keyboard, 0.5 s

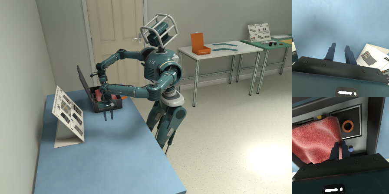R -403 836 1805, -1 100 -1, -32 0 95, 10. L -263 778 1230, 0 100 -1, -95 0 -30, 30. Base. Camera 945, -1 46 89, 100 3 0

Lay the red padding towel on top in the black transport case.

R> a14 f24 w42 x5
